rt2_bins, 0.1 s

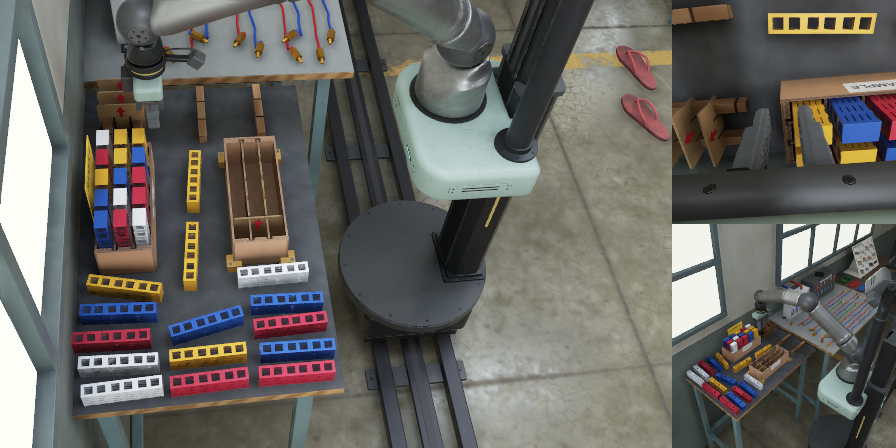R 644 96 976, 0 0 -100, 0 100 0, 23. Base. Camera 560 1130 2093, -16 -56 -81, -98 15 9

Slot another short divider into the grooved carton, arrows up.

0 140 115 125 128 128 128 202 128 128 128
